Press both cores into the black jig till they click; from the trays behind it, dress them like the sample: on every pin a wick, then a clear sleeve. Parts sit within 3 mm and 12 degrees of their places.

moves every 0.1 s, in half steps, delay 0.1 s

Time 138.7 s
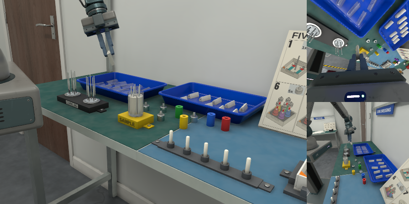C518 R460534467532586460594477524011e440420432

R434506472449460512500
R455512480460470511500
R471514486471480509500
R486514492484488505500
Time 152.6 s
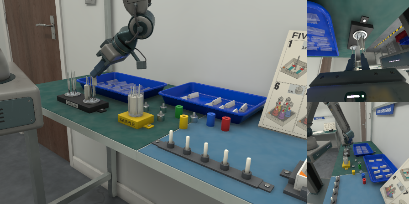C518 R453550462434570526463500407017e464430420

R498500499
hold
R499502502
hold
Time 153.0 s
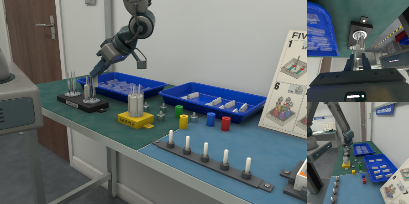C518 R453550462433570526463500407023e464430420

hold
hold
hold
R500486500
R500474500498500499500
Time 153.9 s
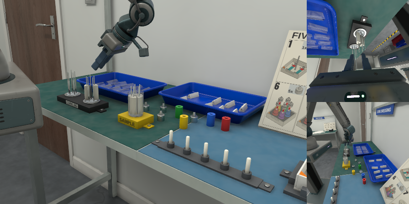C518 R457543463441579515470496405023e455424422

R591490534471464444500
R611498541472458440500
R625504546481456442500e471522568
R629510547490454446500e483528562
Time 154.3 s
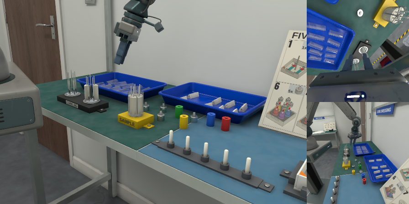C518 R479542471476596487493485401030e446425434

R630514545498452452500e496530546
R630520545506450455500e507530535
R629526544514448456500e515528523
R627532543522448456500
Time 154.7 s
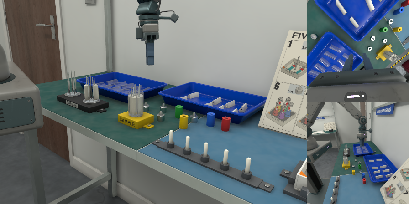C518 R505545480513598488523485404030e447431442

R623538542528450454500
R615546539537450453500
R600552533541456453500
R583554525542462459500
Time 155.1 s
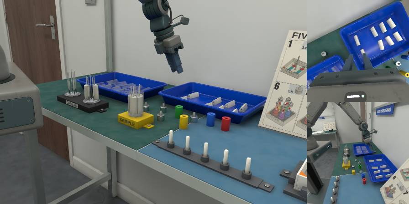C518 R528554488543588519551494414030e455437442

R556558518536470467500
R536556511528478476500e533560526
R518548503519486484500e518552530
R507534500e508536523
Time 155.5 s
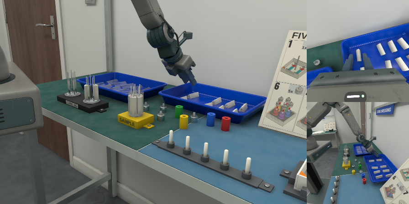C518 R537564491552573543564500423030e462448446

R501518498505498496500
hold
R501502498500500500500
hold
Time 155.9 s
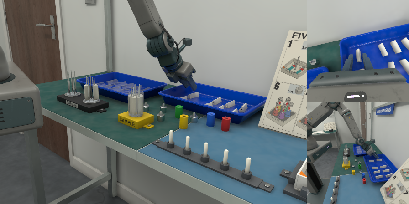C518 R537567491553572545565500424030e462450448

hold
hold
R501510498500498500500
R503522500
R503532500500498500500
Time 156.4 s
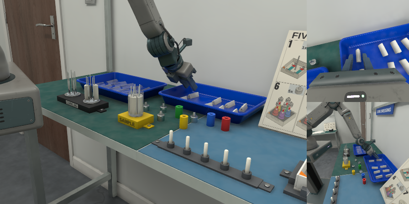C518 R537568490552572546565500424030e463452448

R502534501500498500492
R500530500
R501520498
R500512500
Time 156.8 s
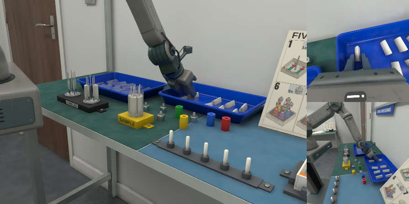C518 R538574491552572546566500425022e465457450

R500506500
hold
hold
R500502500500500500488
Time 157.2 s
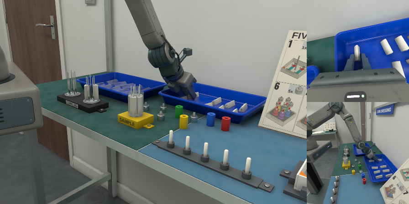C518 R538575490552572546566500425022e465457450

R500500500
hold
hold
hold
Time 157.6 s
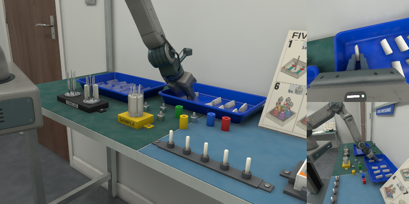C518 R538575490552572546566500425012e465457450

hold
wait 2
R500492500
R497480500499500502500
R490458500496500502500
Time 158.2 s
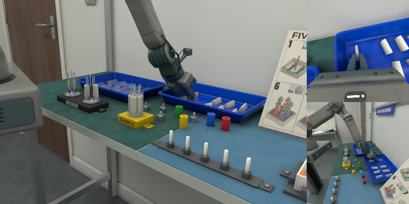C518 R538574490552572546566500425011e464455450

R480440498492498504500
R456422496486498509500
R434412492479500515500
R405412491472498519500
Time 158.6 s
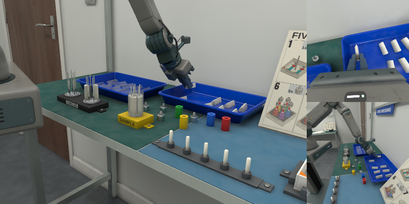C518 R532561490548577541567498425011e458440443

R385422488465498524500
R372434486459498530500e469430433
R366442484455498534500e474450451
R359454487452498539500
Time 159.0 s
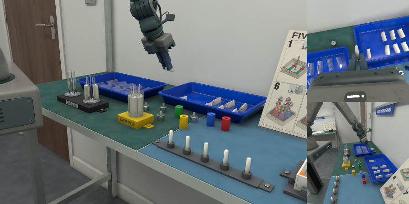C518 R508546487533592520568491427011e450425431

R358460488451500541500
R358468488450500545500
R355472489449500547500
R356478487449498547500
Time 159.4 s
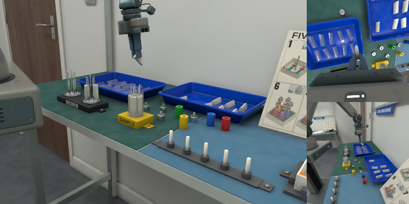C518 R480538485505599487571488431011e447424433

R356482487453498545500
R359490487457500543500
R363494488461500541500e499540553
R378500491466500537500
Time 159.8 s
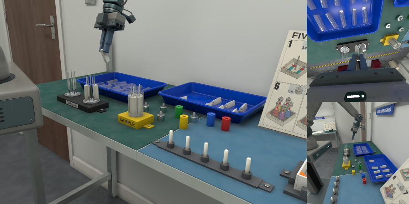C518 R451534483477587458575489435011e447430442

R394506493471498531500
R421512493479498522500
R447514494487500515500
R471514496493502510500
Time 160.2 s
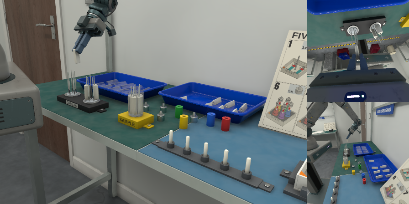C518 R430536482461572442578492438011e447437449

R487512498495500506500
R496508499
hold
hold
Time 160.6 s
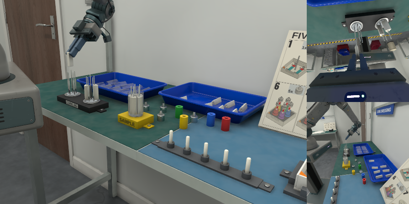C518 R429538482459569441578493438011e448439451

hold
hold
R501502498500502497500
R501506498498504496500
R503510500498504496500
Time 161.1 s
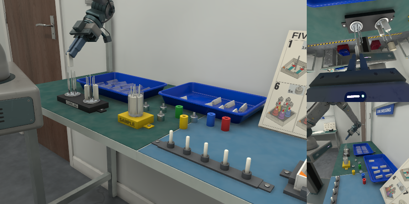C518 R429538481459570441577491437011e448439451

R502512501497504498500
R500512500
R500512500
R501514498
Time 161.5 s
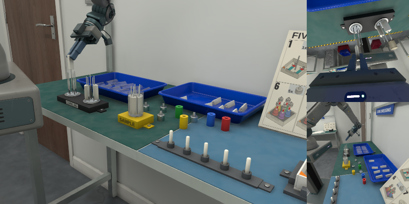C518 R429541481459569440576490436011e449441452

R501518498
R501532498
R500542500
R500536500
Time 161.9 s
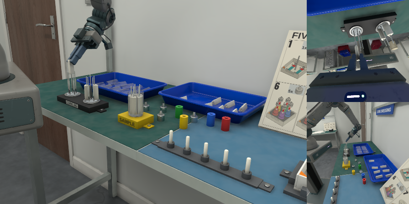C518 R429548481459569440576490436011e450445454

R500520500
hold
R500502500501500498500
hold
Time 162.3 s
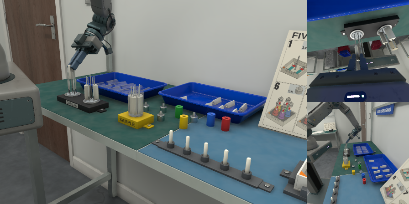C518 R429549481459569440576489436011e450446455

hold
R500502500500500500503
hold
R500502500501500498503
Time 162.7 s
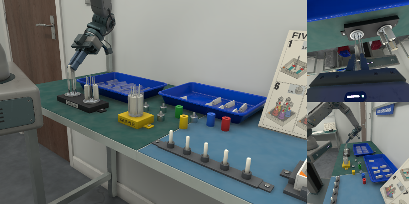C518 R429550481459569440576489436017e450446455

hold
R500498500500500500506
hold
R500492500
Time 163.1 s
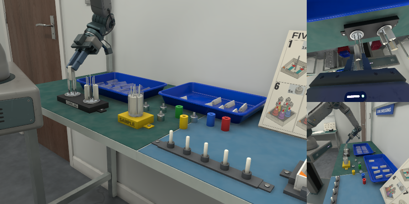C518 R429549481459569440576489436023e450446455

R500478500
R504468495500506493500
R508468489501518478500
R517474480499536460539e461434465
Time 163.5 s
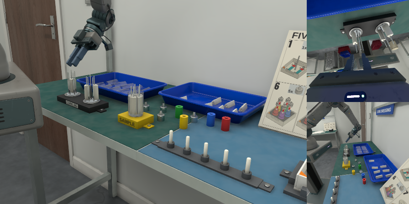C518 R430544481461572443572484432023e448441452

R527482470501556444500e448422455
R535490461504572436500
R543496454508580434500
R544500453510584438500
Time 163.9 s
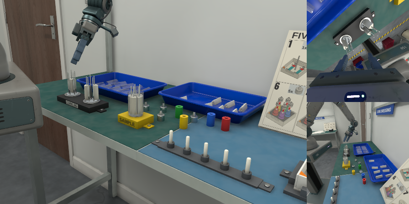C518 R438542472474589463513466407062e437424441

R543502454517588443500
R542506456519590450500
R542510456522590456500
R537516463522584466500
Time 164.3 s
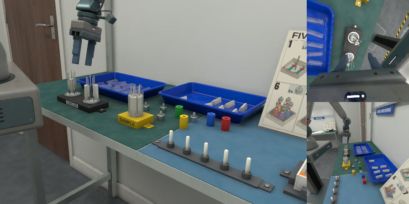C518 R446544463492599488445485418062e428413428

R529518469520572475500
R521518481516552485500
R511520491510530490500
R505516496505514496500
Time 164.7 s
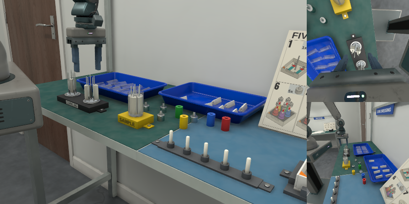C518 R449547459500600499421499439062e425411425

R501508498501504498500
R501502498
hold
hold
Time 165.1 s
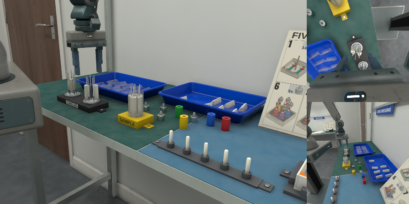C518 R449548459500600500420500440062e425412425

hold
R498510499500498500500
R498522499500496500500
R500538500
R500548500
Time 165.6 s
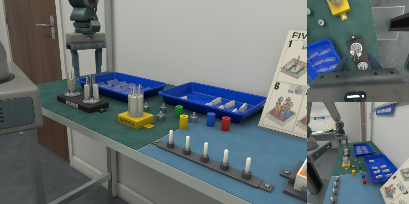C518 R449552459500600500421500439062e428414429

R500546500
R500536500
R498522499
R497512498500502500500
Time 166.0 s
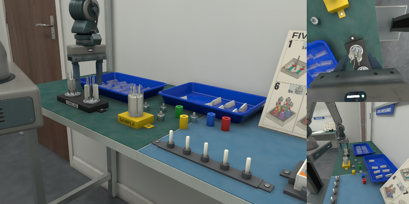C518 R449560459500600500421500439062e432418435

R494504501500514500500
R493500503500528500500
R495498504500534500500
R495500504500536500500
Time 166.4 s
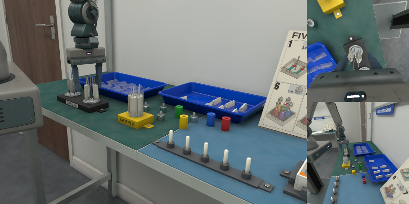C518 R448561459500600500414500449062e431419436

R496500505500536500500
R498500506500536500500
R498500506500536500500e482502512
R498500506500534500500
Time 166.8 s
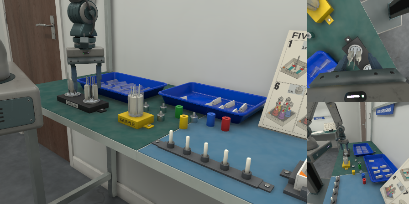C518 R448561460500600500403500476062e428419438

R498500506500534500500
R500500507500532500500
R500500503500522500500
hold
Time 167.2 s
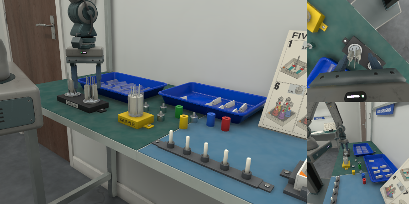C518 R448561461501600500400501496062e426420440

R501500498
R503498500
R504488501
R503476500
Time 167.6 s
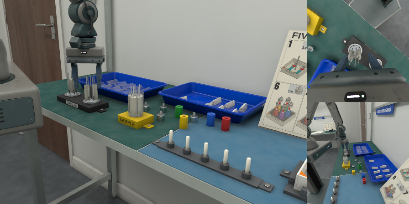C518 R448560461500600500400500498062e425419439

R502460501
R500450500
R500452500
R501462498
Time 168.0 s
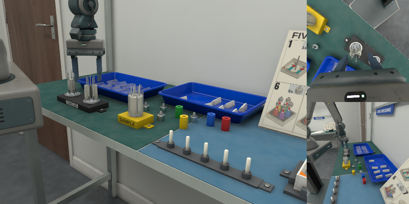C518 R448552461501600500400501498062e420414432

R500478500
hold
R500500500
hold
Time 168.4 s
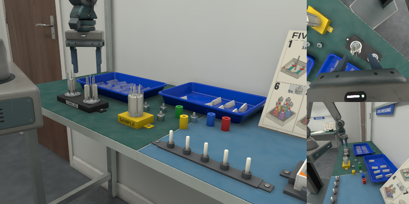C518 R448548461501600500400501498062e419412430

hold
hold
R504488501501494498500
R510476503502486497500
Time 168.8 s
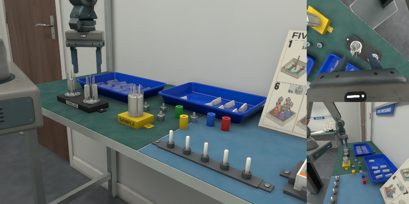C518 R449547462501600500400501495062e418412430

R528466506506468492500
R549464511509450487468
R577468516511430481500
R598476519512418474500
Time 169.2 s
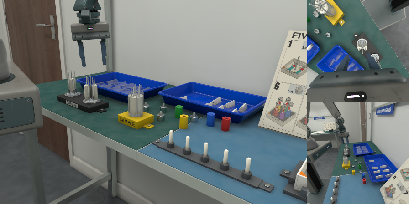C518 R458540463508599507407510464030e420409423

R610488522511412468500
R611498524509410464500
R614508523504410461500
R617514523501412454500
